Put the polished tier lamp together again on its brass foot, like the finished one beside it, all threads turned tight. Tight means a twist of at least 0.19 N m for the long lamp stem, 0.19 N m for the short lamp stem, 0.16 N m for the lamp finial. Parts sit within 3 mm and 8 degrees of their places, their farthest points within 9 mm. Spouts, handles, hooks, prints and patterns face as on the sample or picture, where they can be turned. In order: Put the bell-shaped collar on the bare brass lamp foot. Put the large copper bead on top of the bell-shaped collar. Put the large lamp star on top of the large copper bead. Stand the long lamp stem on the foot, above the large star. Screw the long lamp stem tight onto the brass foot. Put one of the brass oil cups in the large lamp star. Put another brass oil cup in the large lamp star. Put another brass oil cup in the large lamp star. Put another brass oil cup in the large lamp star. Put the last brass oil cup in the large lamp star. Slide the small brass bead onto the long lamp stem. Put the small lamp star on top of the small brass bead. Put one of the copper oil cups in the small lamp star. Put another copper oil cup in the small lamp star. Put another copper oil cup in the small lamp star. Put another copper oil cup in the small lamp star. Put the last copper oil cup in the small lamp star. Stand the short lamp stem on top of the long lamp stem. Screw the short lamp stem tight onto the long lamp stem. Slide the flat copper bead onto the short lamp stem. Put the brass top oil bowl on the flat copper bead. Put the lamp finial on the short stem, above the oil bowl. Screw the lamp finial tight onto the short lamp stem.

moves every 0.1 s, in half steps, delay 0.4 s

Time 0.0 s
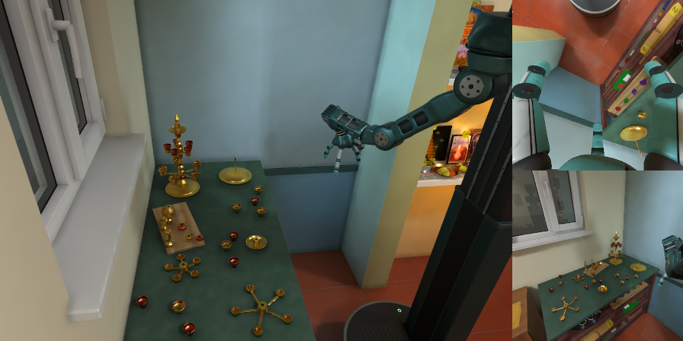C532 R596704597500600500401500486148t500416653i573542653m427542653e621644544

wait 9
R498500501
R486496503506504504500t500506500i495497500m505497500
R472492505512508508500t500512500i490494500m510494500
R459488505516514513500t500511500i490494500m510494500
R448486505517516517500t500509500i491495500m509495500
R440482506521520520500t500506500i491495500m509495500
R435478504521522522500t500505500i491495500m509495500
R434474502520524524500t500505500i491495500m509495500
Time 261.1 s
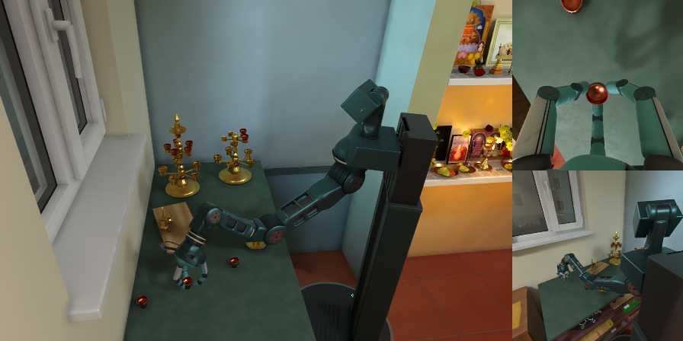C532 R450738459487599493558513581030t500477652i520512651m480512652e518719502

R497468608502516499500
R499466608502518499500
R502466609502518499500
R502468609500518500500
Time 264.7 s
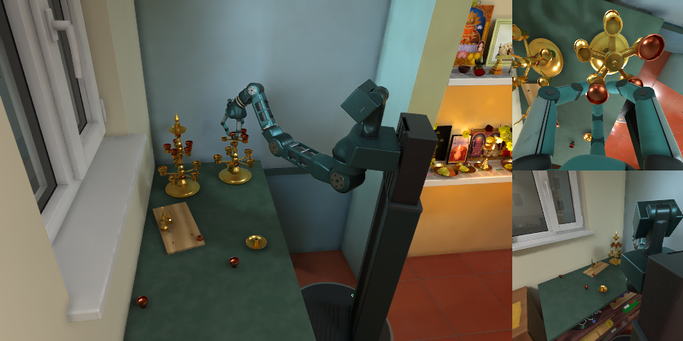C532 R477692640489599508599512489030t500477652i520512652m480511652e531685600

Rm512497495
Rm512497495
R500500500m512497495
R499508498m512497495
R499516496m512497495
R499520496499500498500m512497495
R499518498t500507497i493496497m509498497
R500518500t500502499i498499499m503499499
R500514500t500499500i501500500m499500500
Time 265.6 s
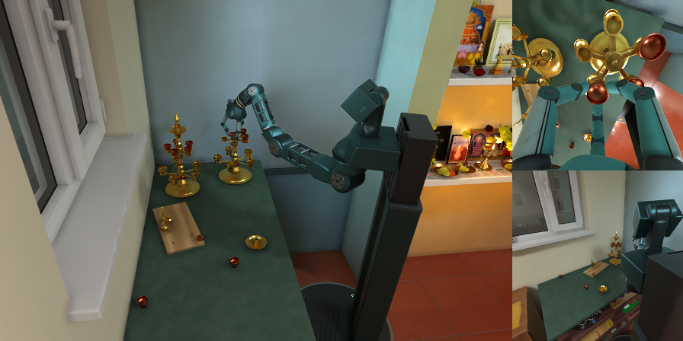C532 R477693640489599508599512489030t500477652i520512652m480511652e531686599

R500510500t500499500i501501500
Rt500498500i502501500m499501500
Rt500498500i502501500m498501500
Rt500495500i504503500m495503500
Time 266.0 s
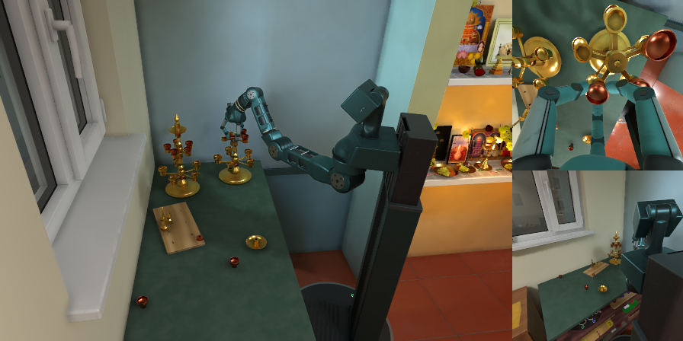C532 R477697640489599508599511489030t500476652i520512652m480512652e531689599

hold
Ri503502500
Ri502501500
hold
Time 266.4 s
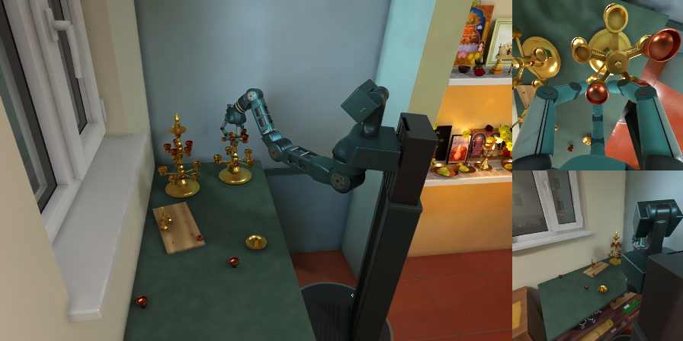C532 R477698640489599508599511489035t500474652i522513652m478513652e531690599

R500496500t500497500i503502500m497501500
R500482500t500493500i506503500m494503500
R499466498t500494500
R496462484501498502500
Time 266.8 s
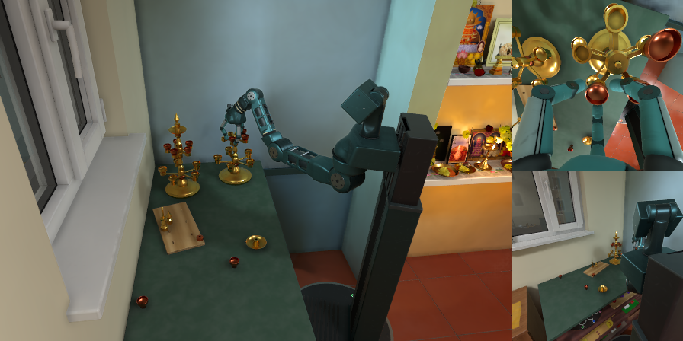C532 R477698640489599508599511489044t500470652i526515652m474515652e531690599

R490466469501496504500
R481480445502494506500
R475490424500492506500
R468502407500488506500
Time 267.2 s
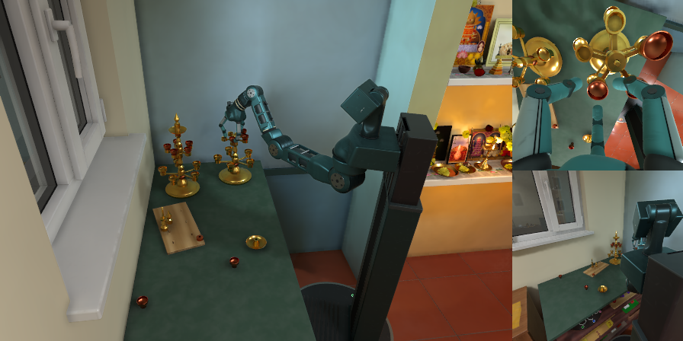C532 R477693640489599508599512489055t500464652i531518652m469518652e531687599

R466506397501486508500
R465512393501486508500
R465514393499484509500
R465516393499484509500
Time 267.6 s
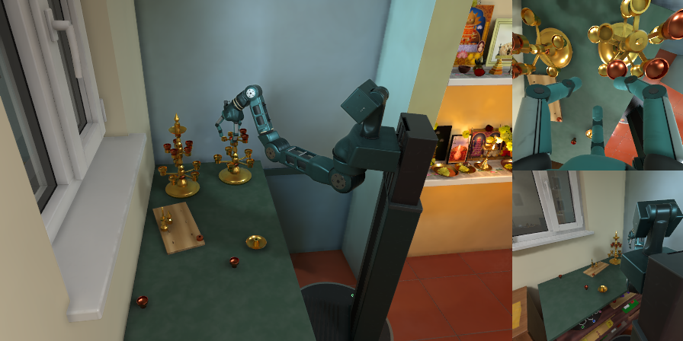C532 R473690627485598508599516494057t500463652i532518652m468518652e527689595

R465518393499484509500
R463520394499484509500
R463520394497484508500
R465520393497484508500
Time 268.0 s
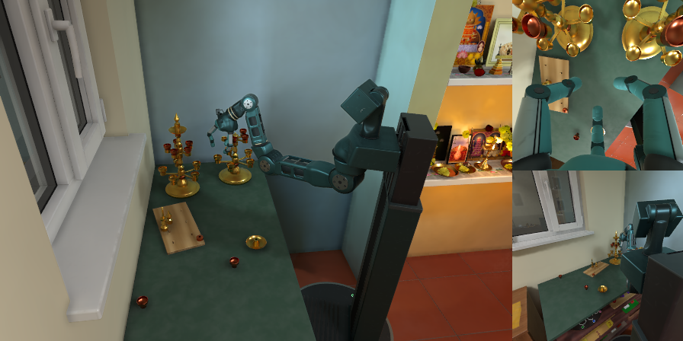C532 R465692604477597507597523505057t500463652i532518652m468518652e520698586

R466522395497482510500
R464522396497482510500
R464522396497484508500
R465522393497484508500
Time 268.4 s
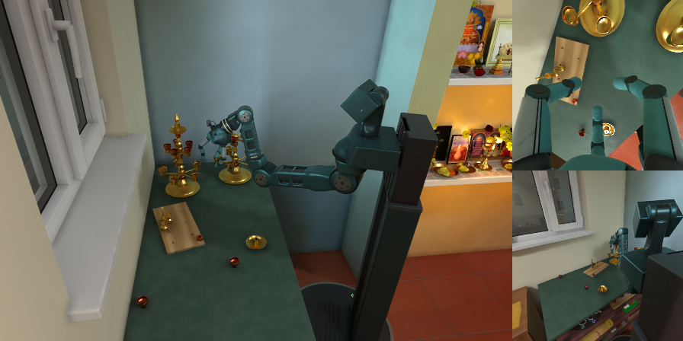C532 R458696582471596503595528516057t500463652i532518652m468518652e515706573

R466524395497484510500
R464526396497486510500
R464526398495486508500
R466524397495486508500
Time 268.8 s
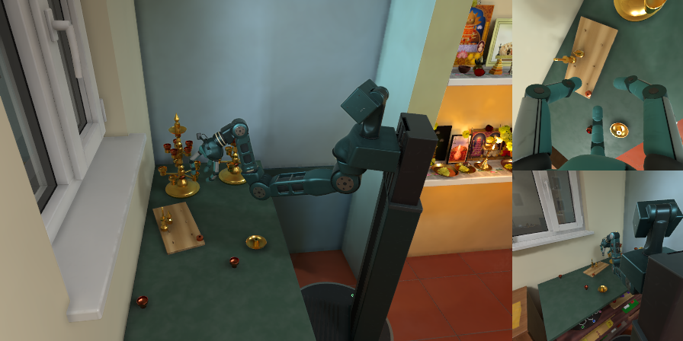C532 R450701559465594497590535526057t500463652i532518652m468518652e512713560

R466526395495486508500
R464526396495486508500
R464528396495488508500
R464528398495488508500
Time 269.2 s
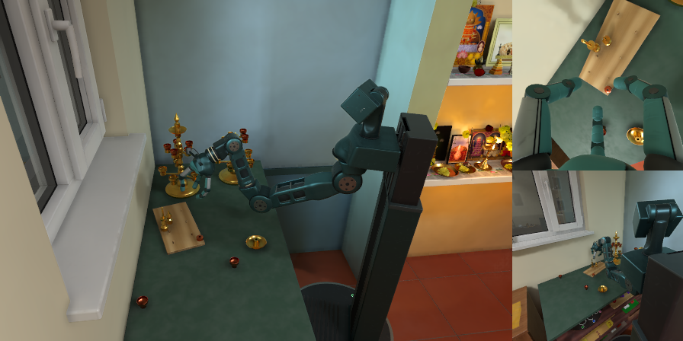C532 R443706537460591491584541535057t500463652i532518652m468518652e511719546

R466530397495488508500
R466530397495490508500
R466530397492490507500
R464530398492490507500
